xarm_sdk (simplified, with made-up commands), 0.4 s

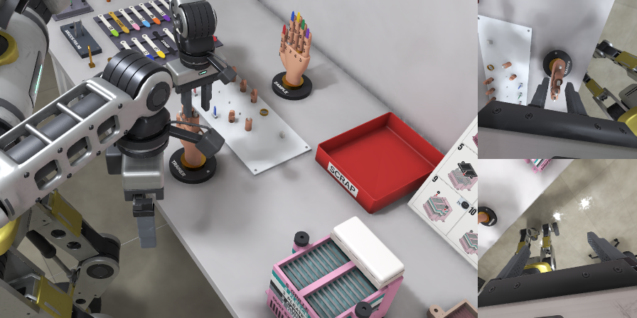R 296 -274 1157, 0 0 -100, 0 -100 0, 110. L 382 117 988, 0 0 -100, -89 -45 0, 32. Base. Camera 334 -767 1758, 11 68 -72, 99 -10 6
right.set_servo_cartesian([296.0, -274.0, 1156.9, -180.0, 0.0, -0.1])
right.set_gripper_position(850)
left.set_servo_cartesian([381.6, 117.3, 987.6, -180.0, -0.1, -63.0])
left.set_gripper_position(244)
base.move(0.0, 0.0, 0.0)

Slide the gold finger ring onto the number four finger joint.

right.set_servo_cartesian([295.9, -273.9, 1156.8, -180.0, 0.0, -0.1])
left.set_servo_cartesian([437.2, 171.8, 1007.2, -180.0, 0.1, -63.0])
base.move(-0.1, -0.1, 0.0)
